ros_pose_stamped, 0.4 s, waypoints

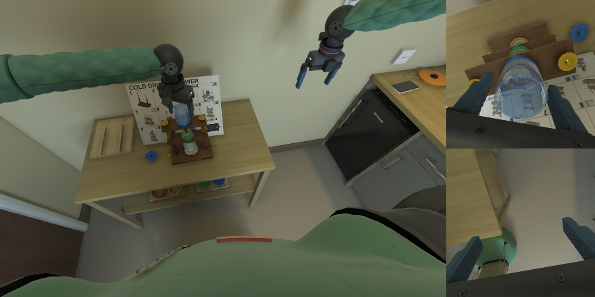R 662 -476 338, 0 0 -100, 0 -100 0, 110. L 657 41 287, 0 0 -100, 50 87 0, 73. Base. Camera 133 -17 806, 54 -11 -84, -19 -98 0
right_pose: {position: {x: 0.6621, y: -0.4759, z: 0.3383}, orientation: {x: -1.000, y: 0.000, z: 0.001, w: 0.001}}
right_gripper: {position: 0.1100}
left_pose: {position: {x: 0.6567, y: 0.0411, z: 0.2866}, orientation: {x: -0.259, y: -0.966, z: -0.001, w: 0.000}}
left_gripper: {position: 0.0726}
base: {forward: 0.0000, left: 0.0000, turn_left: 0.000}

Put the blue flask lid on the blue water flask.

right_pose: {position: {x: 0.6621, y: -0.4754, z: 0.3384}, orientation: {x: -1.000, y: 0.000, z: 0.000, w: 0.001}}
left_pose: {position: {x: 0.6564, y: 0.0417, z: 0.3152}, orientation: {x: -0.259, y: -0.966, z: -0.002, w: 0.000}}
base: {forward: -0.0001, left: 0.0001, turn_left: 0.001}
